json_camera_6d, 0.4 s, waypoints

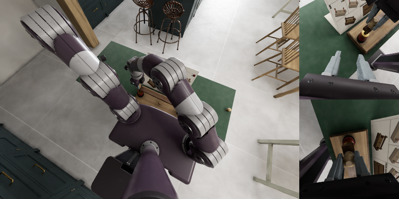R -78 -103 728, 0 36 93, 46 -83 32, 28. L -248 -160 692, 56 17 81, 22 91 -35, 42. Base. Camera 860, 0 -36 -93
{"right": {"position": [-0.078, -0.103, 0.728], "rotation": [-0.890, -0.425, 0.164, 0.455, -0.831, 0.319], "gripper": 0.028}, "left": {"position": [-0.248, -0.160, 0.692], "rotation": [0.801, -0.373, -0.467, 0.222, 0.911, -0.347], "gripper": 0.042}, "base": [0.000, 0.000, 0.000]}

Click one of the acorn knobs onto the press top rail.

{"right": {"position": [-0.078, -0.100, 0.733], "rotation": [-0.890, -0.425, 0.165, 0.456, -0.831, 0.319], "gripper": 0.000}, "left": {"position": [-0.248, -0.160, 0.692], "rotation": [0.801, -0.373, -0.467, 0.222, 0.911, -0.347], "gripper": 0.042}, "base": [0.000, 0.000, 0.000]}
